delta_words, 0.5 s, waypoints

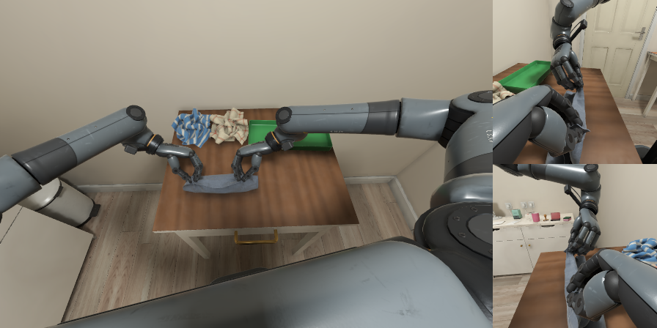R -11 553 315, -25 77 -58, -94 -5 33, 0, tips 17 43 121, 24 57 123, 6 56 123, -13 54 121. L -175 555 311, 29 77 -57, -92 5 -39, 0, tips 18 -44 120, 25 -59 123, 6 -58 123, -13 -57 121. Base. Head -13 56. Camera 1438, 0 83 55, 100 0 0

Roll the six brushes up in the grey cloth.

R down 4 away 23 tipnear 10 cw 6 tipleft 4 open 1t501507497i500494498m500498499r500501500 L left 1 down 5 away 22 tipnear 9 ccw 6 tipright 5t501494498i500505499m500501500r500501500 B500500500
